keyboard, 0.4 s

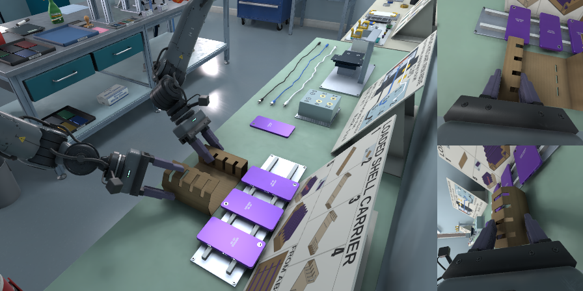R -122 516 511, 89 44 7, -34 78 -52, 60. L -30 547 652, 60 70 -38, -54 0 -84, 39. Base. Camera 586, -2 62 78, 100 3 0

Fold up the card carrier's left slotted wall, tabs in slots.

R> f1 s1 x1 L> x6
